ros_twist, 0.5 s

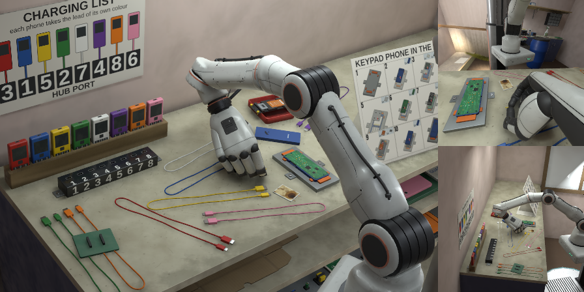R 494 -266 3, -37 -30 -88, -67 75 2, 0, tips 25 55 154, 27 76 157, 9 62 98, -14 58 87, -31 57 79. Camera -144 1156 1139, 39 -72 -57, -85 -52 8

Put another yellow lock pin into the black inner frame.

twist: {linear: {x: 0.001, y: -0.001, z: 0.011}, angular: {x: 0.00, y: 0.00, z: 0.00}}
gripper: {position: 0.000}
thumb: {thumb_x: 0.000, thumb_y: 0.000, thumb_z: 0.000}
index: {index_x: 0.000, index_y: 0.000, index_z: 0.000}
middle: {middle_x: 0.000, middle_y: 0.000, middle_z: 0.000}
ring: {ring_x: 0.000, ring_y: 0.000, ring_z: 0.000}
little: {little_x: 0.000, little_y: 0.000, little_z: 0.000}
